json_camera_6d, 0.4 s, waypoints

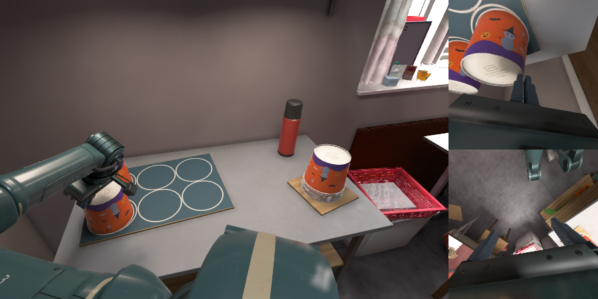R 551 114 280, 0 82 57, -96 -16 22, 110. L -358 134 618, -52 64 56, -35 45 -83, 4. Base. Camera 1259, 0 -82 -57
{"right": {"position": [0.551, 0.114, 0.280], "rotation": [-0.276, 0.552, -0.787, -0.961, -0.160, 0.225], "gripper": 0.110}, "left": {"position": [-0.358, 0.134, 0.618], "rotation": [0.778, 0.628, 0.011, -0.347, 0.446, -0.825], "gripper": 0.004}, "base": [0.000, 0.000, 0.000]}

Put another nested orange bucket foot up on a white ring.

{"right": {"position": [0.551, 0.113, 0.280], "rotation": [-0.276, 0.552, -0.787, -0.961, -0.159, 0.225], "gripper": 0.110}, "left": {"position": [-0.327, 0.095, 0.601], "rotation": [0.748, 0.663, -0.037, -0.415, 0.424, -0.805], "gripper": 0.014}, "base": [0.000, 0.000, 0.000]}
